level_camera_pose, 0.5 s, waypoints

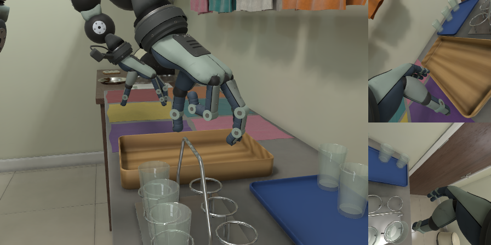R 26 134 410, 1 100 0, 85 -1 -53, 66, tips 12 0 104, 20 79 105, 6 78 105, -8 34 55. L -100 204 839, 0 100 0, -100 0 -6, 81, tips 13 10 103, 18 -89 104, 3 -89 105, -11 -90 102. Base. Camera 342, 0 29 96, 100 0 0
R506534353501600500585499447066t500500500i500500500m500500500r500500500 L475551460500600500400500494081t500500500i500500500m500500500r500500500 B500500500

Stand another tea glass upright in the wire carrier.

R506533353501600500585499447066 B513498539
